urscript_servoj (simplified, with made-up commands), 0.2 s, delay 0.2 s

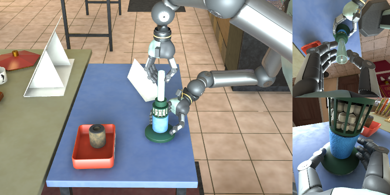R joints 3 21 -18 103 -43 -10 100, 541 0 38, 51 81 -30, 86 -47 19, 81, tips 0 -50 145, 23 49 147, 0 49 147, -23 49 147. L joints 123 6 -115 85 -71 34 155, 549 11 255, 1 0 -100, -98 21 -1, 22, tips 0 22 145, 23 -18 146, 0 -18 146, -23 -17 146. Torso joints 698. Base. Camera 428 1065 822, 14 -84 -52, -99 -16 0
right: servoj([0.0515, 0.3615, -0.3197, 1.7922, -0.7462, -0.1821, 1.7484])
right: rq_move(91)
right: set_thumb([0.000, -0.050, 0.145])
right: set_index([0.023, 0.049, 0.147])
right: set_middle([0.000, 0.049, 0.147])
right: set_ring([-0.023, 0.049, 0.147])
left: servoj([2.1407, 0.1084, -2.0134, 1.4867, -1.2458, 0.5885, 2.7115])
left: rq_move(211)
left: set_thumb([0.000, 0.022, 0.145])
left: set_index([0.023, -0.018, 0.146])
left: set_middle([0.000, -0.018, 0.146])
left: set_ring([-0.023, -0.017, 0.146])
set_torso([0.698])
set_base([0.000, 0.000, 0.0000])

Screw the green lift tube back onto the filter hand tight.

right: servoj([0.0505, 0.3617, -0.3245, 1.7790, -0.7469, -0.1865, 1.7408])
right: rq_move(87)
right: set_thumb([0.000, -0.052, 0.145])
right: set_ring([-0.023, 0.044, 0.147])
left: servoj([2.2152, 0.0774, -2.1311, 1.5114, -1.1043, 0.6668, 1.9242])
left: rq_move(245)
left: set_thumb([0.000, 0.001, 0.137])
left: set_index([0.023, -0.009, 0.142])
left: set_middle([0.000, -0.005, 0.142])
left: set_ring([-0.023, -0.008, 0.142])
set_torso([0.697])
set_base([0.000, 0.000, -0.0001])
